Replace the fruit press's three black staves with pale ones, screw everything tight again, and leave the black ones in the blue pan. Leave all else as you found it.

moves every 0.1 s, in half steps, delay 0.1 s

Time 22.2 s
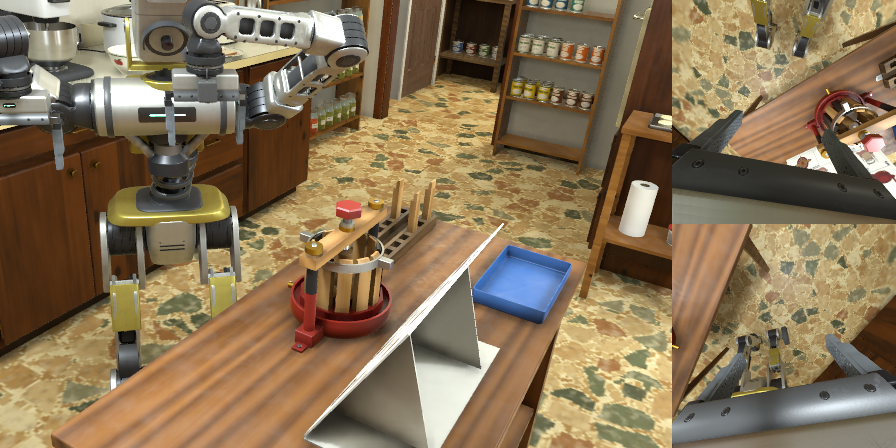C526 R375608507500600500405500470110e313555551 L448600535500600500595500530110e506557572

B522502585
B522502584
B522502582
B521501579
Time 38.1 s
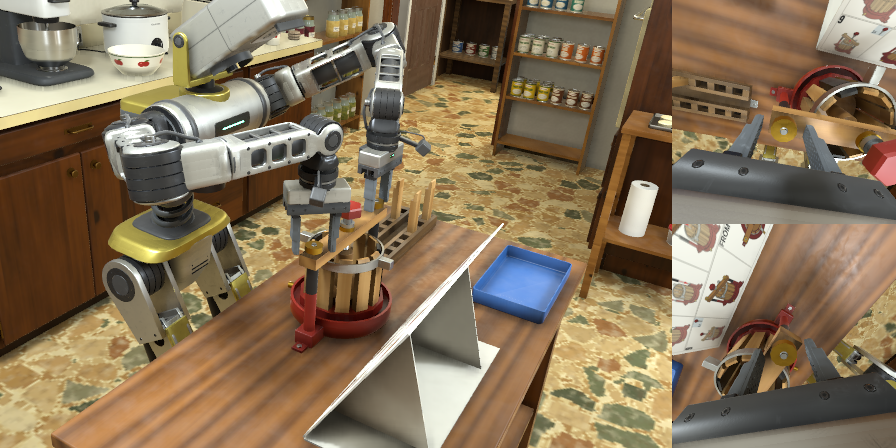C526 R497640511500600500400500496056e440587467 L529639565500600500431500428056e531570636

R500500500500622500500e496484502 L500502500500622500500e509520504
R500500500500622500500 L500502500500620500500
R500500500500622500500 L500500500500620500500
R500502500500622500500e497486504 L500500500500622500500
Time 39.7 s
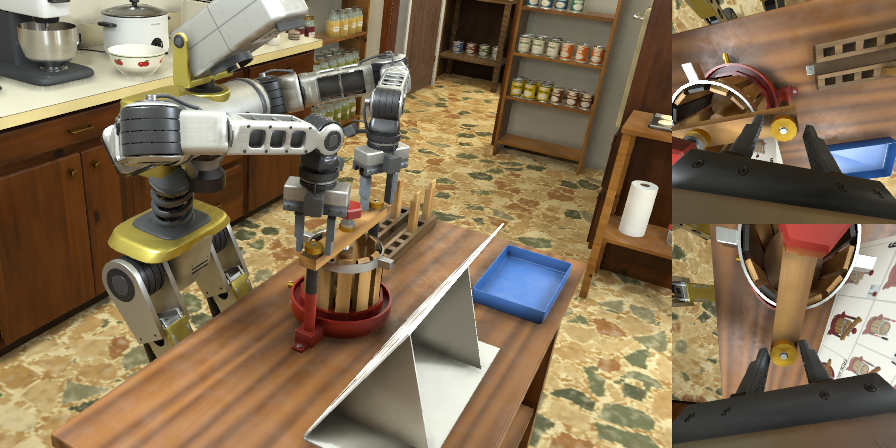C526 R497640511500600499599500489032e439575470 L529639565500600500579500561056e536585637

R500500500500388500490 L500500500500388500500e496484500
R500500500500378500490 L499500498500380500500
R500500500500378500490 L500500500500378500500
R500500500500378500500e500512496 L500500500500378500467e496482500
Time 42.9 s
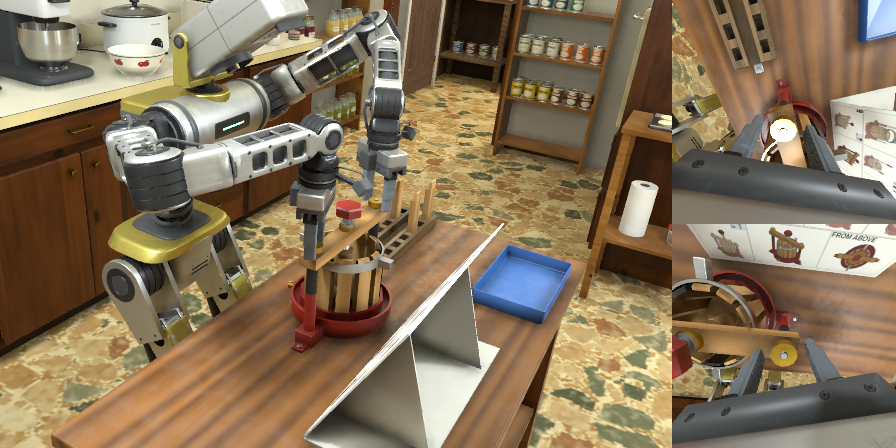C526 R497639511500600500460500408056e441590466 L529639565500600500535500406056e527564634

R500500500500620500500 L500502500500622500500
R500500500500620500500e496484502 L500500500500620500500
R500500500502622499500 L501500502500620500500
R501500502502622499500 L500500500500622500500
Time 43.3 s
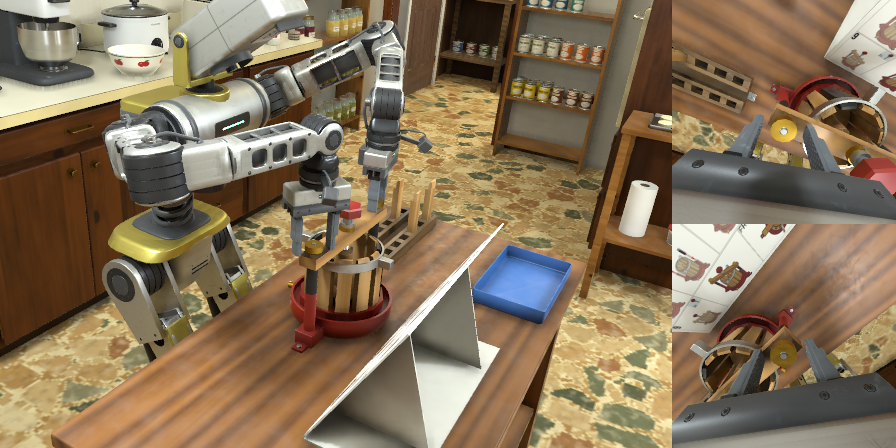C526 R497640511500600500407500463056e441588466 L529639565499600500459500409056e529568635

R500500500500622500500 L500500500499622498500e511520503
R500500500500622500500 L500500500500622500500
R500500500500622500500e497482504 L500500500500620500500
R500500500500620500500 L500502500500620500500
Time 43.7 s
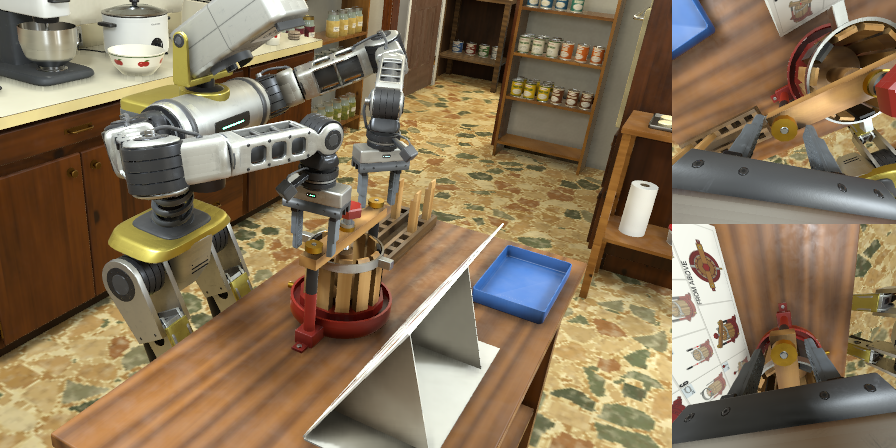C526 R497640511500600500413500550056e440586467 L529639565500600500403500476056e532573636

R500500500500620500500 L500500500500622500500e507520501
R500500500500622500500 L500500500500622500500
R500500500500622500500 L500500500500622500500e505516502
R500500500500622500500e498482505 L500500500500622500500
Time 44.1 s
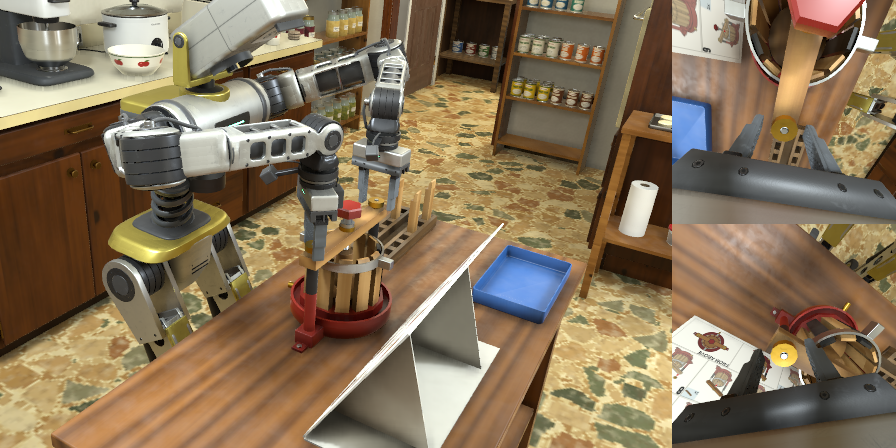C526 R497640511500600500485500599056e439583467 L529639565500600500420500560056e534578636

R500500500500622500500 L500500500500620500500
R500498500500622500500 L500500500500620500500
R500500500500620500500e498482505 L500500500500622500500e504514500
R500500500500620500500 L500500500500622500500
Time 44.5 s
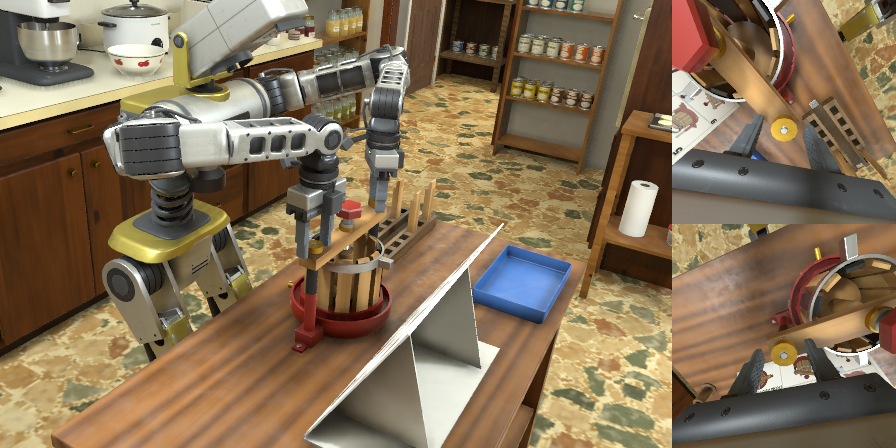C526 R497639511500600500568500573056e439580468 L529639565500600500497500600056e535582637

R500500500500622500500 L500500500500622500500
R500500500500622500500 L500502500502622499500
R500500500500606500460e497480508 L500502500502604499460e503508496
R500500500500522500460 L500500500500522500460
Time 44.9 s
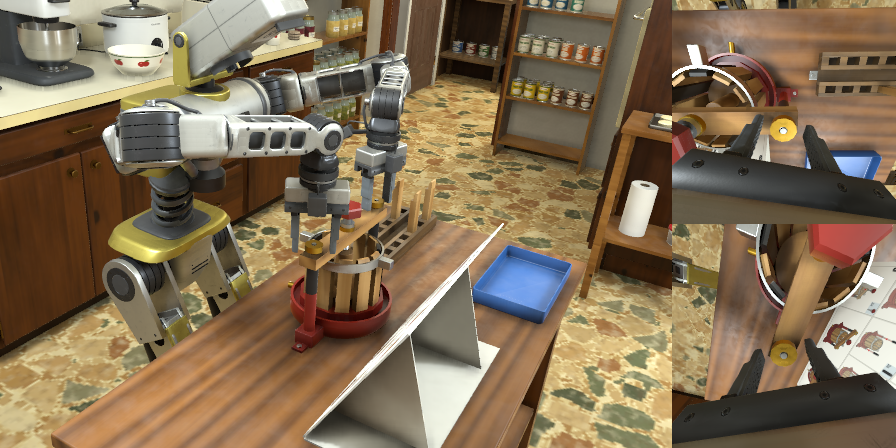C526 R497640511500600500600500494056e439576469 L529639565500600500576500565056e536585637

R500500500500432500460 L500498500500432500460
R500500500500388500469 L500500500500388500500
R500500500500378500500 L499500498500380500500e496484500
R500500500500378500500 L500500500500378500460
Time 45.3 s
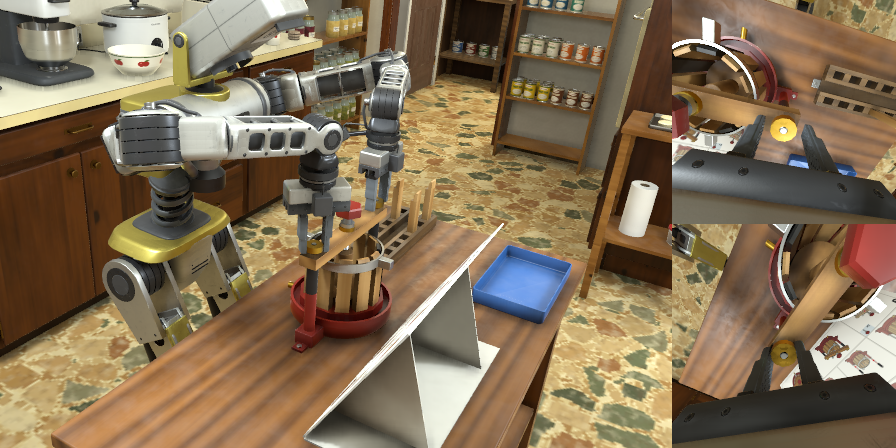C526 R497639511500600500592500539031e439577469 L529639565500600500538500592036e536584637

R500500500500378500500e501512497 L500500500500378500490e495478503
R500500500500378500500 L500500500500378500490
R500500500500378500500 L500500500500378500490
R500500500500378500500 L500500500500378500500
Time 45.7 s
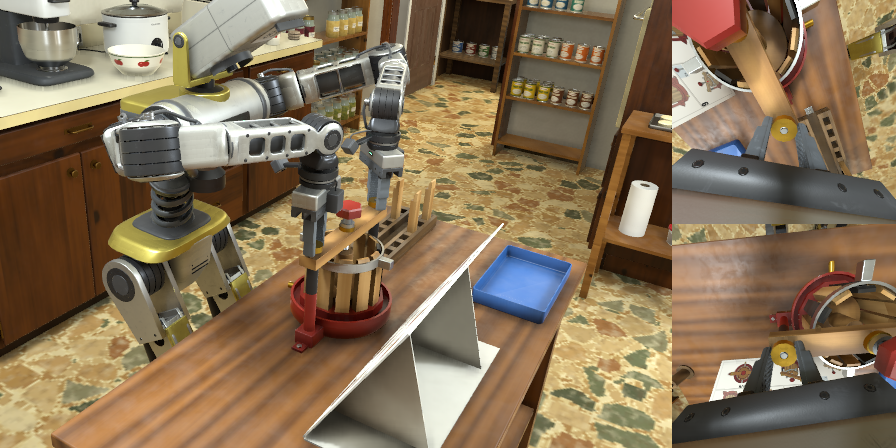C526 R497639511500600500526500597031e439580468 L529639565500600500452500587033e535580636

R500500500500378500500e501512497 L500500500500378500500e493478499
R500500500500378500500 L502500499500378500500
R500500500500378500500 L502500499499378498500
R500500500500378500500 L502500499499378498500e490478498
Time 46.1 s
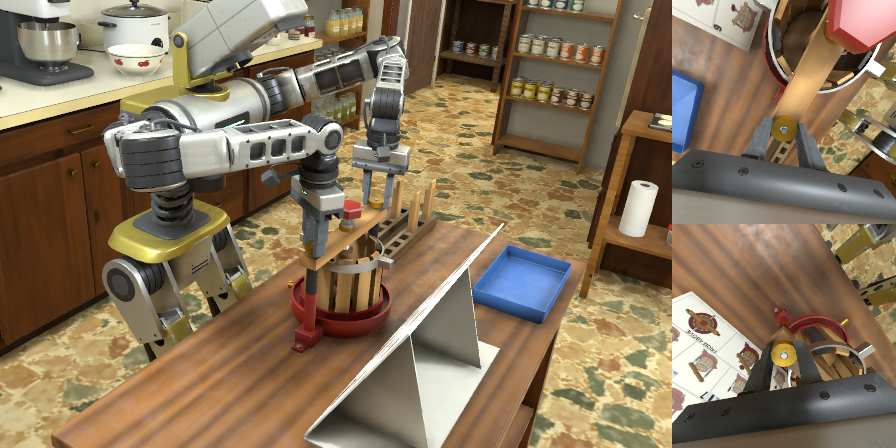C526 R497639511500600500441500581031e440584467 L528639565500600500401500517033e533576636

R500500500500378500500e502508499 L502500499500380500500
R500500500500380500500 L502500499500380500500
R500500500500378500500 L502500499499378498500
R500500500500378500500 L502500499499378498500e487472496
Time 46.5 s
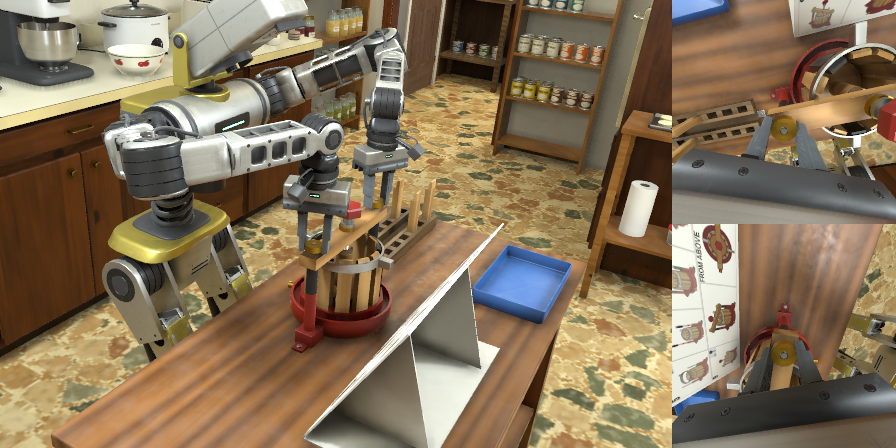C526 R497639511500600500400500493031e440587467 L528639565500600500433500426033e531571636

R500500500500378500500 L502500499500378500500
R500500500500378500500e502508499 L502500499500378500500
R500500500500378500500 L502500499502378499500
R500500500500378500500 L502500499502378499500
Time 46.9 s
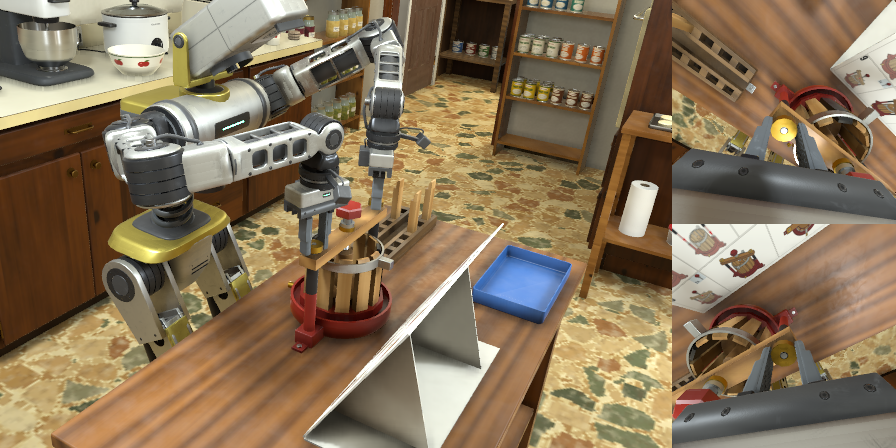C526 R497639511500600500434500425031e441589466 L528639565500600500505500400033e529566635

R500500500500378500500 L503500501500378500500e479468490
R500500500500378500500 L503500501500380500500
R500500500500388500500e499504498 L503500501502388499500
R500500500500428500500 L503500501502428499500
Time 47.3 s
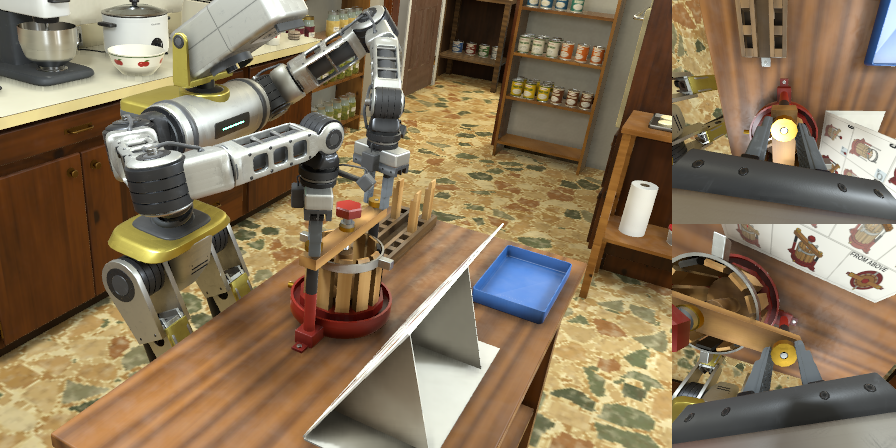C526 R497639511500600500526500404031e441592466 L528639565500600500586500449033e523559632

L503500501502472499500
hold
hold
L500500500500500500500
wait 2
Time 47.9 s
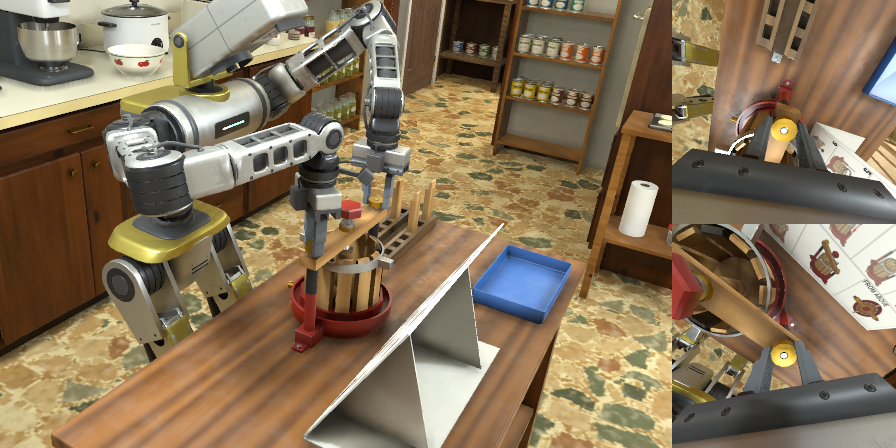C526 R497639511500600500538500407031e441592466 L528639565500600500592500460033e523558632

hold
R500500500500550500525 L500500500500552500523
R500500500500600500500 L501500502500602500500
R500500500500620500500 L503500501500620500500
R500500500500620500500e496488500 L501500502500620500500
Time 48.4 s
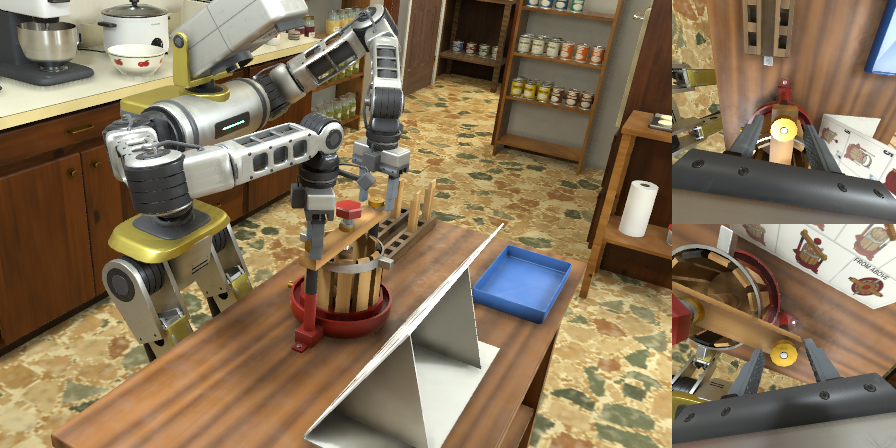C526 R497639511500600500503500400056e441591466 L528639565500600500572500430056e525561633

R500500500500620500500 L500500500500622500500
R500500500500622500500 L500500500500622500500e513524504
R501500502500622500500 L500500500500622500500
R500500500500622500500e496484502 L500500500500622500500
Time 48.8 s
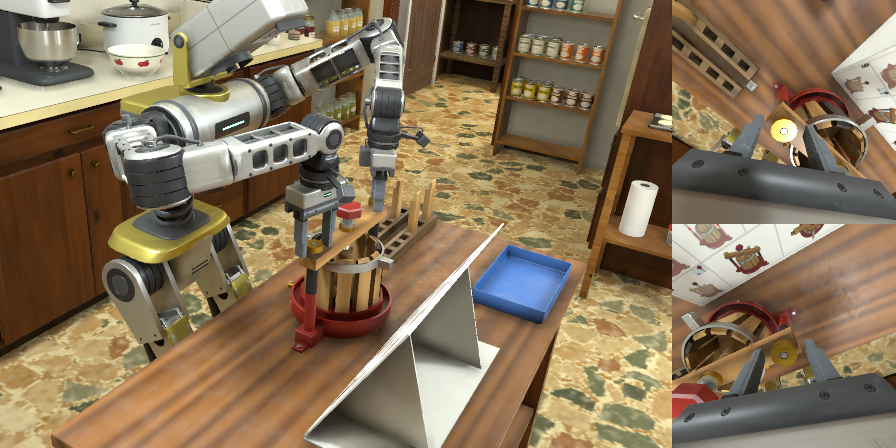C526 R497639511500600500424500435056e441589466 L529639565499600500491500400056e529567635

R500500500500622500500 L500502500500620500500
R500500500499622498500 L500500500500620500500
R500500500500620500500e496486502 L500500500500622500500e508518503
R500500500502620499500 L500500500500622500500
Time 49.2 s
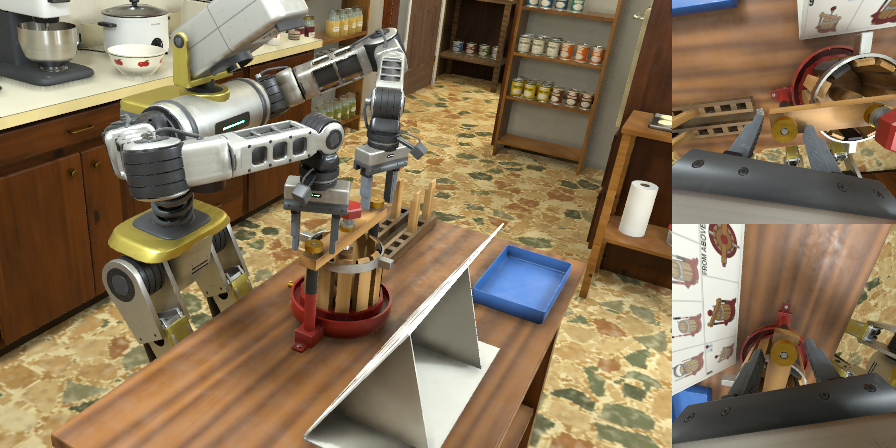C526 R497639511500600500402500519056e440587467 L529639565500600500417500445056e532573636

R500500500500622500500 L500500500500622500500
R500500500500622500500 L500500500500622500500
R501498502499622498500e497482504 L500500500500620500500e506516503
R500500500500622500500 L498500501500620500500
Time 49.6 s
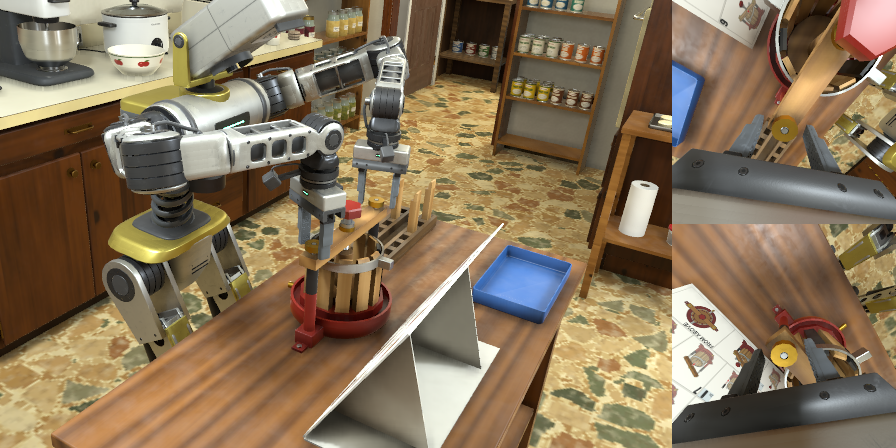C526 R497639511500600500453500588056e440584467 L529639565500600500405500531056e533577636

R500500500500620500500 L500500500500622500500
R500500500500620500500e498482505 L500502500500622500500e505518502
R500500500500622500500 L502500499500620500500
R500500500500622500500 L500500500500622500500
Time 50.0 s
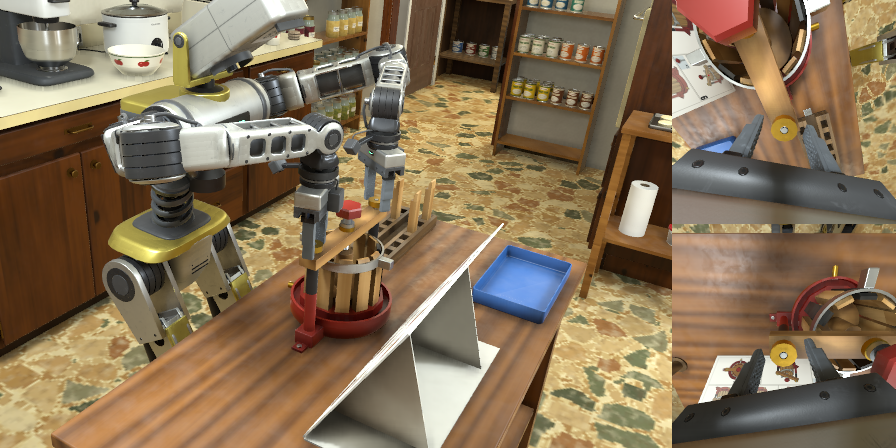C526 R497639511500600500549500587056e439579468 L529639565500600500475500597056e535582637

R500500500500622500500e497482506 L500500500501622502500e504514500
R500500500500622500500 L500502500500622500500
R500500500500622500500 L499500498500620500500
R500500500500604500460 L500500500500604500460
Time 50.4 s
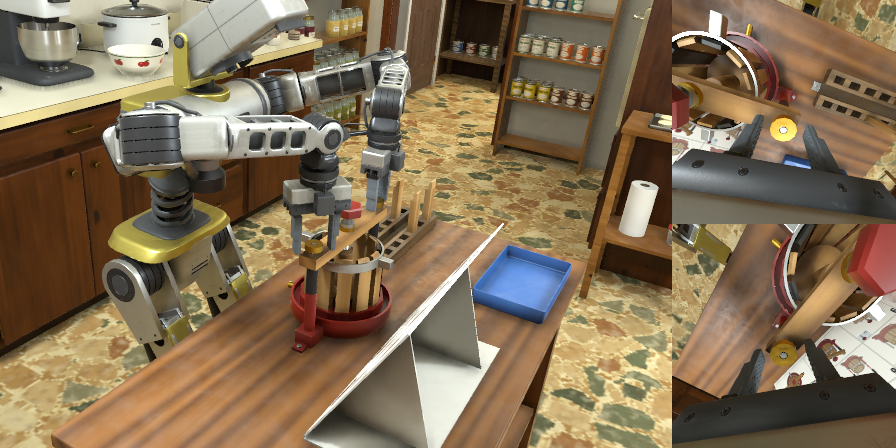C526 R497639511500600500596500526056e439577469 L529639565500600500551500586056e536584637

R500500500500522500460e499492503 L500500500500522500460e499498498
R500500500500432500460 L500500500500434500460
R500500500500388500490 L500500500502388499490
R500500500500378500490 L500500500502378499490e496482500
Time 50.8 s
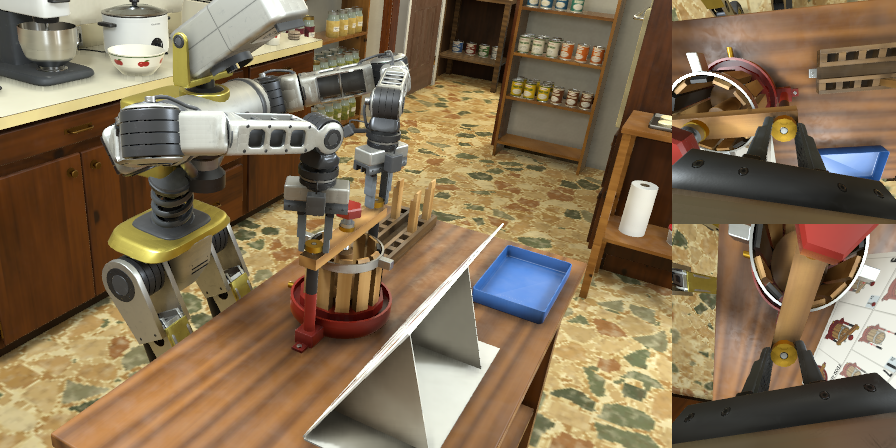C526 R497639511500600500598500518033e439577469 L529639565500600500558500581031e536584637

R500500500500378500490 L500500500500378500490
R500500500500378500500 L500500500500378500500
R500500500500378500500e501512497 L500500500500378500500e495480498
R500500500500378500500 L500500500500378500500
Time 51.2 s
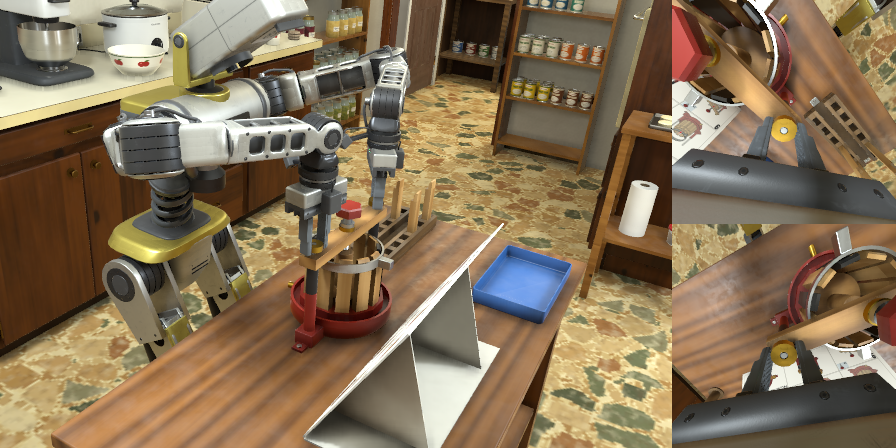C526 R497639511500600500547500588033e439581468 L529639565500600500472500596031e535581637

R500500500500378500500 L500500500500378500500
R500500500500378500500 L500500500500378500500e493480499
R500500500500378500500 L500500500500378500500
R500500500500378500500e504512498 L502500499500378500500
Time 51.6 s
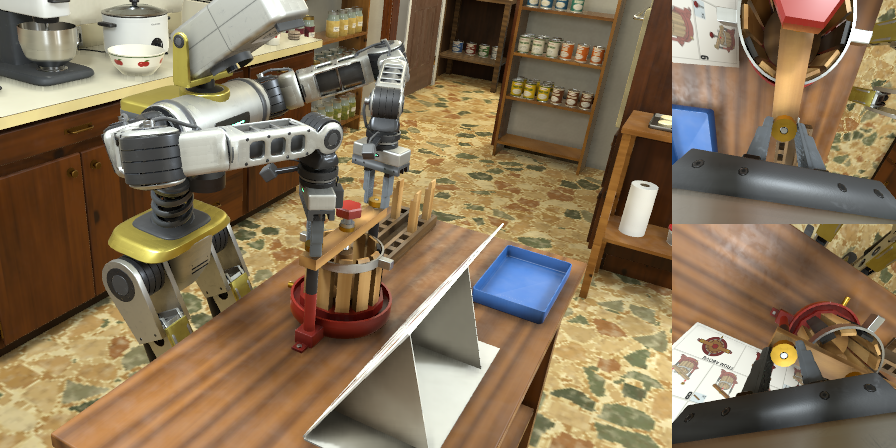C526 R497639511500600500471500596033e439583467 L529639565500600500413500549031e534578637

R500500500500378500500 L502500499500378500500
R500500500500378500500 L502500499500378500500e489476497
R500500500500380500500 L502500499500378500500
R500500500500380500500e502506499 L502500499500378500500
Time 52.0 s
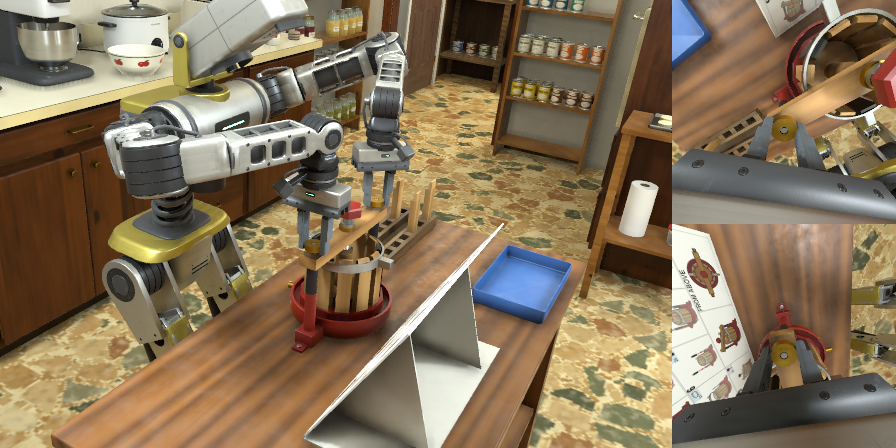C526 R497639511500600500407500537033e440586467 L528639565500600500408500462031e532573636

R500500500500378500500 L502500499500378500500
R500500500500378500500 L502500499500378500500
R500500500500378500500 L502500499500378500500e484472495
R500500500500378500500 L502500499500378500500
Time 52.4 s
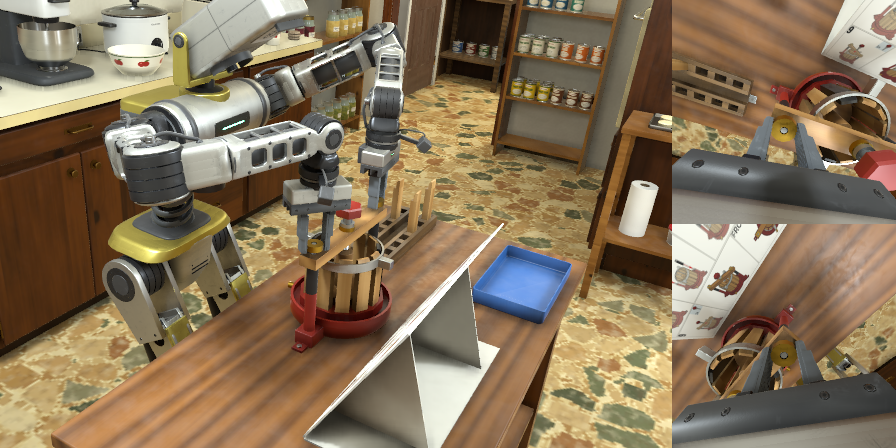C526 R497639511500600500419500441033e441589466 L528639565500600500483500401031e529567635

R500500500500378500500e502506499 L502500499500378500500
R500500500500378500500 L503500501500380500500
R500500500500378500500 L503500501500380500500
R500500500500386500500 L503500501500386500500
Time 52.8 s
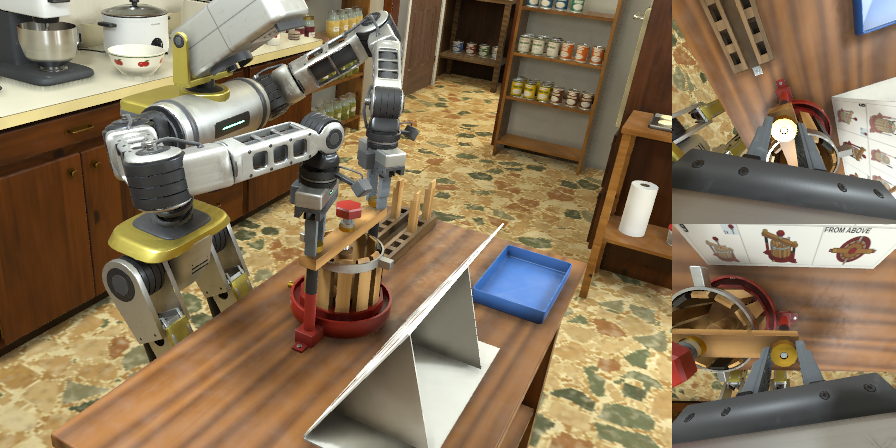C526 R497639511500600500484500401033e441591466 L528639565500600500557500418031e526562634

R500500500500428500500 L503500501500428500500
R500500500500474500500 L503500501500472500500
R500500500500496500500
hold
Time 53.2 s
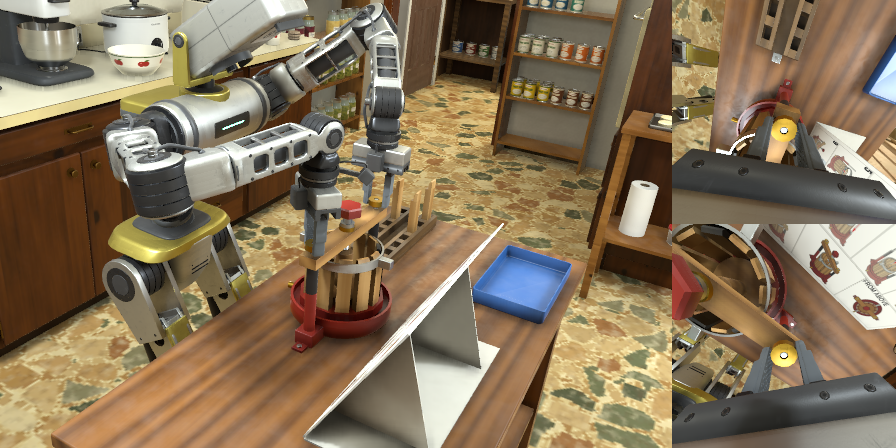C526 R497639511500600500538500407033e442593466 L528639565500600500592500460031e524559632

R500500500500508500523 L503500501500510500525
R500500500500550500500e496490500 L503500501500552500500e505508504
R500500500500594500500 L500500500500596500500
R500500500500616500500 L498500501500618500500
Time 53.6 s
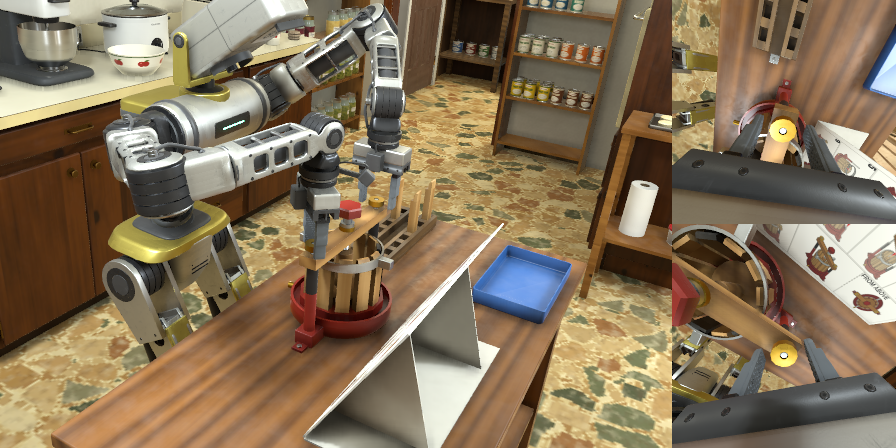C526 R497639511499600500524500403056e441592466 L529639565500600500585500447056e524559633

R500500500500622500500 L500500500500620500500
R500500500500622500500e496484502 L500500500500620500500
R500500500500622500500 L500500500500622500500
R500498500500622500500 L500500500500622500500e513522507
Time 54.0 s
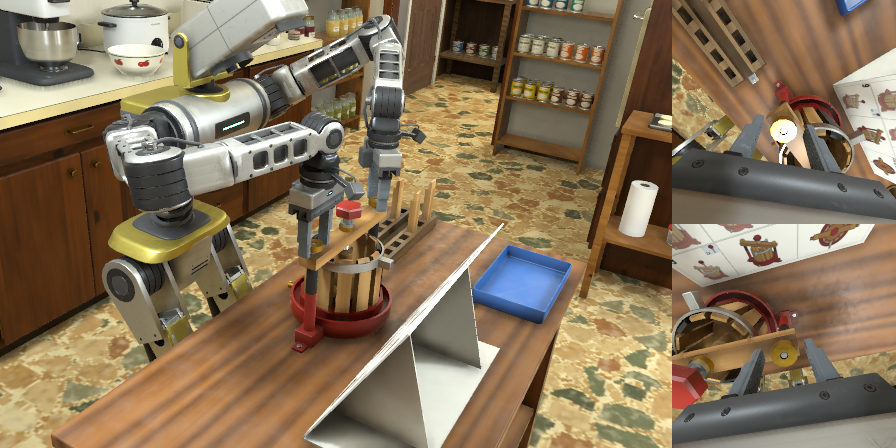C526 R497639511499600500441500420056e441590466 L529639565500600500514500401056e528566635

R500500500500620500500 L500500500500622500500
R500500500499620498500 L499500498500622500500
R500500500500622500500e496486502 L500502500500620500500
R500500500500622500500 L500500500500620500500
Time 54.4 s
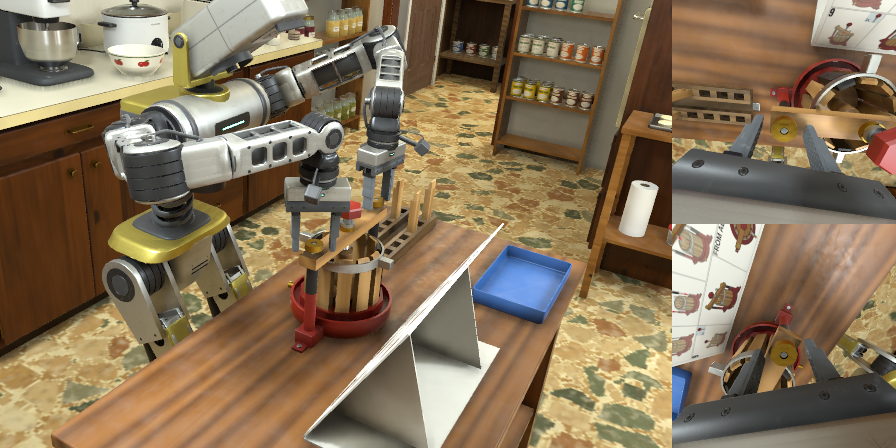C526 R497639511500600500400500496056e440587467 L529639565500600500431500428056e531571636

R501500502500622500500 L500500500500622500500e508518503
R501500502500622500500 L500500500500622500500
R500500500500622500500e495482503 L500500500500622500500
R500500500499620498500 L500500500500622500500
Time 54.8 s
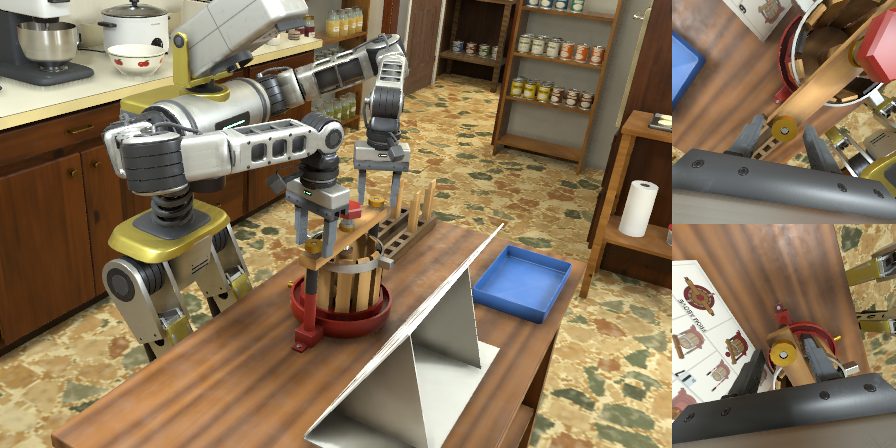C526 R497639511500600500435500576056e440585467 L529639565500600500400500509056e533576636

R500500500499620498500 L500500500501620502500e505516502
R500500500500622500500 L500500500500620500500
R500500500500622500500 L500500500500622500500
R500500500500622500500e498482505 L500500500500622500500
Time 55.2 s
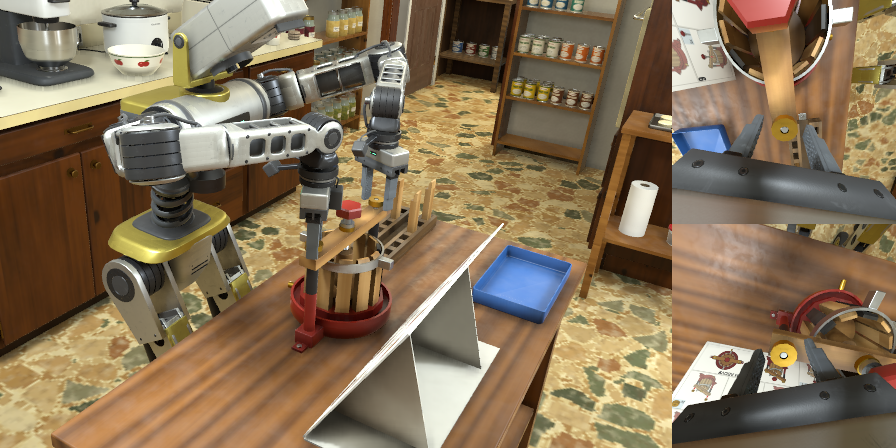C526 R497639511500600500518500598056e439581468 L529639565500600500444500583056e534580637

R500500500500622500500 L500502500500622500500
R500498500500622500500 L500500500500622500500e504512498
R500500500500620500500 L500500500500620500500
R499500498500620500500e497480506 L500500500500620500500
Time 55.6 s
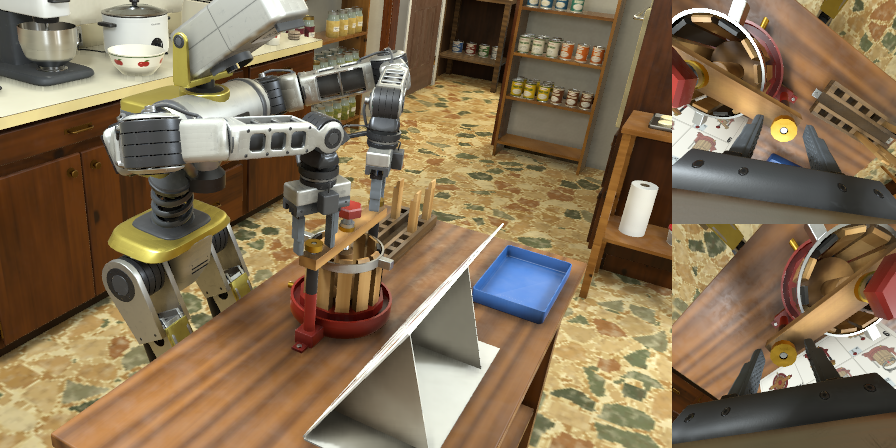C526 R497639511500600499593500537056e439577469 L529639565500600500541500591056e536584637

R500500500500606500460 L500500500502606499460
R500500500500522500460 L500500500502522499460
R500500500500432500460 L499500498500432500460e497488499
R500500500500388500490 L500500500500388500467
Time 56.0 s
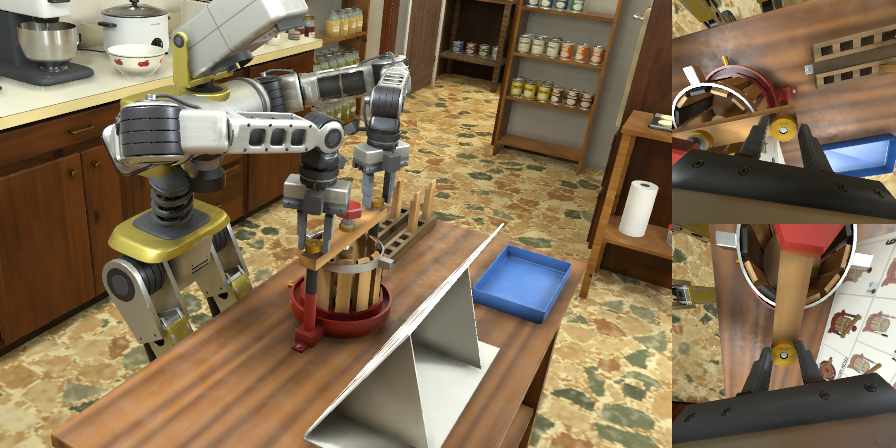C526 R497639511500600500599500489033e439575470 L529639565500600500579500561033e536586636

R500500500500378500490 L500500500500378500500
R500500500500378500490e499514494 L500500500500378500500e494482501
R500500500500378500500 L500500500500378500500
R500500500500378500500 L500500500500378500500
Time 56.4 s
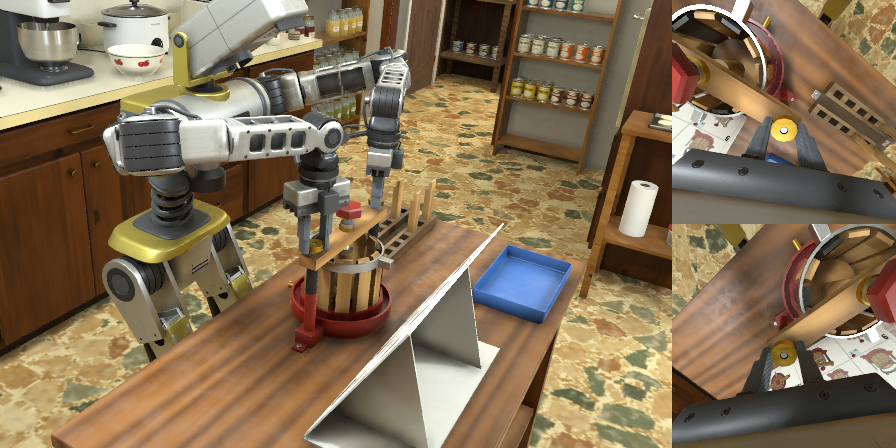C526 R497639511500600499573500568033e439579469 L529638565500600500506500600033e535582637

R500500500500378500500 L500500500500378500500e494482501
R500500500500378500500 L500500500500378500500
R500500500500378500500e504512498 L500500500500378500500
R500500500500378500500 L502500499500378500500
